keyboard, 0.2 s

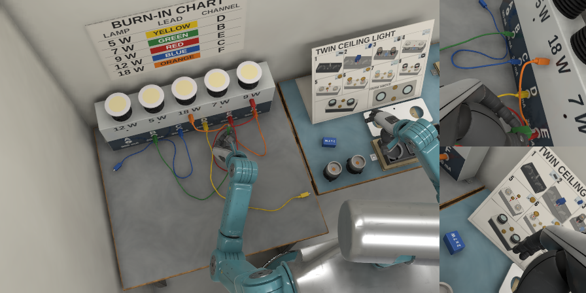R 488 1292 530, 2 100 -7, -27 8 96, 96, tips 15 -12 123, 21 106 124, 4 106 125. L 21 1307 546, 27 38 89, 74 -67 6, 0, tips 16 -38 124, 16 -62 125, 6 -45 63. Base. Camera 1445, -1 93 36, 100 1 0

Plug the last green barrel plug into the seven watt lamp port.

L> a11 r3 w19 k1 q5 l2 x1
